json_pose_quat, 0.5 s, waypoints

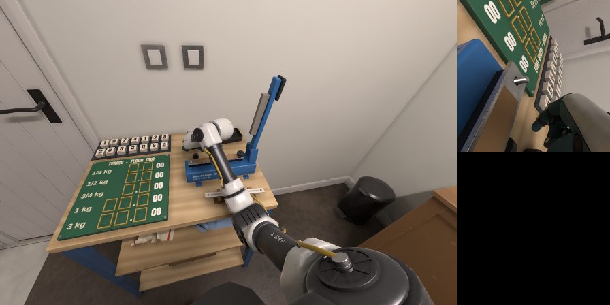R 650 -271 54, 46 -26 -85, 52 85 3, 33, tips 15 13 124, 15 80 125, 6 43 75, -10 40 66, -21 39 59. Base. Head -35 37. Camera 112 -53 555, 59 -45 -67, -56 -82 5
{"arm": {"position": [0.650, -0.271, 0.054], "rotation": [0.266, 0.265, 0.925, -0.062], "gripper": 0.033, "thumb": [0.015, 0.013, 0.124], "index": [0.015, 0.080, 0.125], "middle": [0.006, 0.043, 0.075], "ring": [-0.010, 0.040, 0.066], "little": [-0.021, 0.039, 0.059]}, "base": [0.000, 0.000, 0.000], "head": [-0.603, 0.646]}

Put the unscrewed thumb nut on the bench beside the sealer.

{"arm": {"position": [0.649, -0.273, 0.047], "rotation": [0.285, 0.212, 0.933, -0.063], "index": [0.015, 0.080, 0.126], "middle": [0.006, 0.043, 0.074]}}
